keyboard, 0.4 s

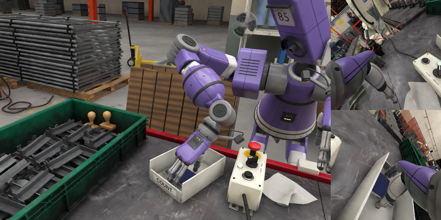R 81 480 606, -17 97 18, -75 -1 -66, 85, tips 15 -3 125, 24 96 126, 7 96 125, -10 42 59. L 391 314 496, 0 100 0, 41 0 91, 96, tips 15 12 123, 21 -106 124, 4 -106 125, -13 -107 122. Camera 504, 2 40 92, 100 -4 0

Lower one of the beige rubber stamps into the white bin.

R> r45 thumb 0 2 0 ring 0 0 4
